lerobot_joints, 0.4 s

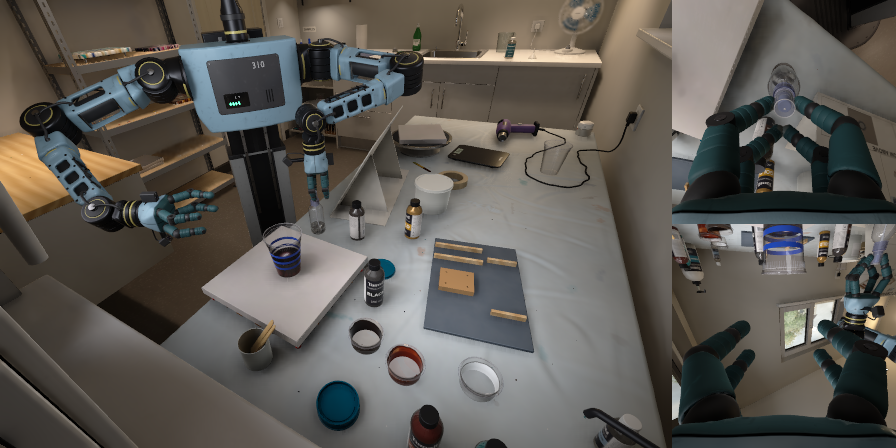R joints 32 77 -64 104 4 46 -34, 449 -183 231, 34 94 -4, -94 34 1, 70, tips 18 -43 131, 19 43 131, -19 43 131, -19 -43 131. L joints 85 46 -106 132 74 -80 69, 318 125 135, 1 3 -100, -94 34 0, 15, tips 19 16 131, 19 -15 130, -19 -7 131, -19 4 131. Torso joints 712. Base. Camera 1125 -91 602, -78 25 -57, 34 94 -6
{"right_j1.pos": 32.1, "right_j2.pos": 77.0, "right_j3.pos": -63.8, "right_j4.pos": 104.4, "right_j5.pos": 4.1, "right_j6.pos": 46.1, "right_j7.pos": -34.4, "right_grip.pos": 62, "right_thumb_x.pos": 18.4, "right_thumb_y.pos": -42.8, "right_thumb_z.pos": 131.1, "right_index_x.pos": 18.6, "right_index_y.pos": 42.9, "right_index_z.pos": 131.1, "right_middle_x.pos": -18.6, "right_middle_y.pos": 43.1, "right_middle_z.pos": 131.0, "right_ring_x.pos": -18.6, "right_ring_y.pos": -42.7, "right_ring_z.pos": 130.8, "left_j1.pos": 85.0, "left_j2.pos": 46.0, "left_j3.pos": -105.5, "left_j4.pos": 132.2, "left_j5.pos": 73.9, "left_j6.pos": -80.0, "left_j7.pos": 68.7, "left_grip.pos": 14, "left_thumb_x.pos": 19.0, "left_thumb_y.pos": 16.0, "left_thumb_z.pos": 130.5, "left_index_x.pos": 18.6, "left_index_y.pos": -15.4, "left_index_z.pos": 130.4, "left_middle_x.pos": -18.6, "left_middle_y.pos": -6.6, "left_middle_z.pos": 131.2, "left_ring_x.pos": -18.6, "left_ring_y.pos": 4.2, "left_ring_z.pos": 130.8, "t1.pos": 712.4, "forward.pos": 0.0, "left.pos": 0.0, "turn_left.pos": 0.0}

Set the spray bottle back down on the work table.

{"right_j1.pos": 30.8, "right_j2.pos": 84.6, "right_j3.pos": -62.6, "right_j4.pos": 105.1, "right_j5.pos": 7.5, "right_j6.pos": 52.4, "right_j7.pos": -34.8, "right_grip.pos": 63, "right_thumb_x.pos": 18.4, "right_thumb_y.pos": -42.8, "right_thumb_z.pos": 131.1, "right_index_x.pos": 18.6, "right_index_y.pos": 42.9, "right_index_z.pos": 131.1, "right_middle_x.pos": -18.6, "right_middle_y.pos": 43.3, "right_middle_z.pos": 131.0, "right_ring_x.pos": -18.6, "right_ring_y.pos": -43.0, "right_ring_z.pos": 130.8, "left_j1.pos": 84.9, "left_j2.pos": 46.0, "left_j3.pos": -105.6, "left_j4.pos": 132.2, "left_j5.pos": 73.7, "left_j6.pos": -80.0, "left_j7.pos": 68.8, "left_grip.pos": 16, "left_thumb_x.pos": 19.0, "left_thumb_y.pos": 18.1, "left_thumb_z.pos": 130.5, "left_index_x.pos": 18.6, "left_index_y.pos": -17.4, "left_index_z.pos": 130.4, "left_middle_x.pos": -18.6, "left_middle_y.pos": -8.8, "left_middle_z.pos": 131.3, "left_ring_x.pos": -18.6, "left_ring_y.pos": 6.3, "left_ring_z.pos": 130.9, "t1.pos": 712.2, "forward.pos": 0.1, "left.pos": 0.0, "turn_left.pos": 0.0}
